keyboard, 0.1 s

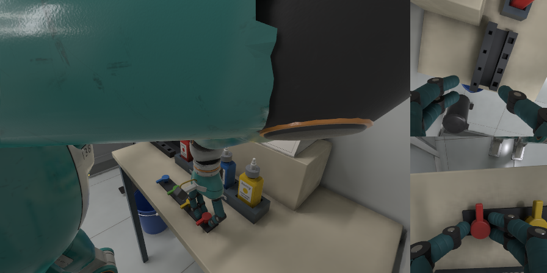R 3 399 344, 0 100 -1, -65 1 76, 23, tips 0 -19 145, 12 20 146, -12 20 146. L -151 207 807, 0 100 0, -59 0 -81, 50, tips 0 34 145, 12 -33 146, -12 -33 147. Base. Camera 427, 0 44 90, 100 0 0

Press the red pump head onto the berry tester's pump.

R> x7 index 0 -1 0 middle 0 -1 0
